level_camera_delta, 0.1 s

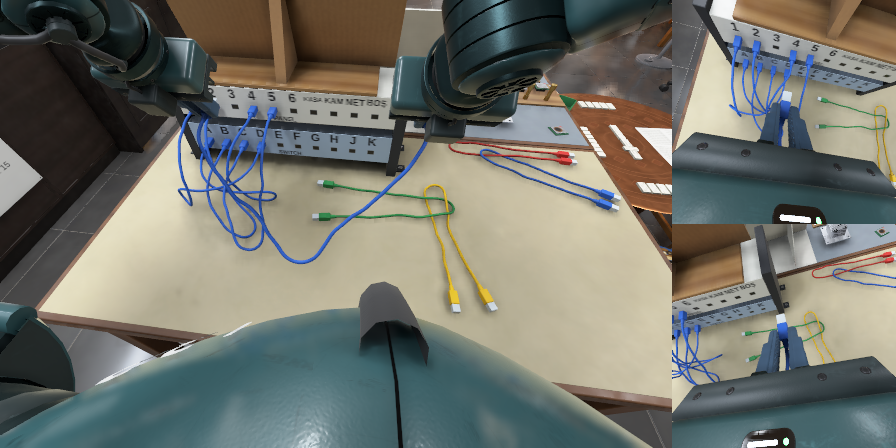R 122 215 342, 11 72 69, 99 -1 -15, 13. L -190 224 387, 8 80 59, 99 0 -14, 13. Base. Head 8 52. Camera 464, 0 79 61, 100 0 0

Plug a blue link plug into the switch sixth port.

R453515525501499500487 L458519524500500500487 B500500500
